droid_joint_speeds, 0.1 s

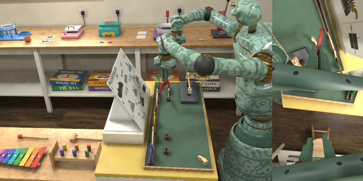R joints 125 54 -104 105 -112 110 -96, 508 -276 179, -1 0 -100, 94 34 -1, 24. L joints 119 27 -95 85 140 -114 -29, 568 131 196, 1 0 -100, 83 -56 0, 5. Torso joints 215. Base. Camera 516 1536 927, 13 -86 -49, -99 -12 -5

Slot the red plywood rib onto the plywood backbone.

[0.00, 0.00, 0.00, 0.00, 0.00, 0.00, 0.00, 0.79, -0.02, -0.18, 0.11, 0.33, 0.04, -0.02, -0.17, 1.00, 0.000, 0.000, 0.000, 0.00]
